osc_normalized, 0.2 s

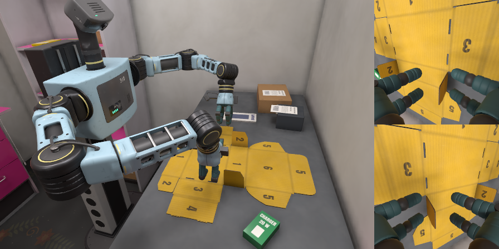R 510 -125 873, 1 45 -89, -2 89 45, 40, tips 19 -28 112, 19 28 113, -19 28 112, -19 -28 113. L 504 124 874, 2 -44 -90, -1 90 -45, 40, tips 19 28 112, 19 -29 113, -19 -29 113, -19 28 112. Base. Camera 622 -659 1342, -29 82 -50, 95 30 -7

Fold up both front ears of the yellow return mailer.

[-0.251, -0.076, -0.049, 0.020, -0.001, -0.010, 0.28, 0.000, 0.000, 0.000, 0.000, 0.000, 0.000, 0.000, 0.000, 0.000, 0.000, 0.000, 0.000, -0.256, 0.074, -0.048, -0.006, -0.002, 0.009, 0.29, 0.000, 0.000, 0.000, 0.000, 0.000, 0.000, 0.000, 0.000, 0.000, 0.000, 0.000, 0.000, 0.000, 0.000, 0.000]
